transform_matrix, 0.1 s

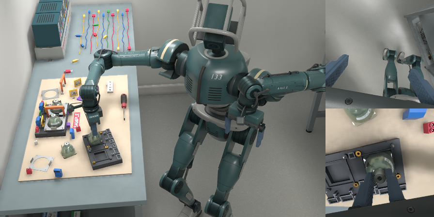R 466 -339 87, 0 0 -100, -55 -84 0, 23. L 366 316 324, 0 0 -100, 0 -100 0, 110. Base. Camera 1446 779 1339, -63 -47 -61, -60 80 -1
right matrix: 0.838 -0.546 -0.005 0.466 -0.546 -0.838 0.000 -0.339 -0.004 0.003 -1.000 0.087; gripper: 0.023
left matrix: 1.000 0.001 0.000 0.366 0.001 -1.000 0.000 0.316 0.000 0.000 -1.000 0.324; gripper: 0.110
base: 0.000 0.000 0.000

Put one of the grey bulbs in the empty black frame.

right matrix: 0.838 -0.545 -0.006 0.466 -0.545 -0.838 -0.002 -0.340 -0.004 0.005 -1.000 0.090; gripper: 0.013
left matrix: 1.000 0.001 0.001 0.365 0.001 -1.000 0.000 0.316 0.001 0.000 -1.000 0.324
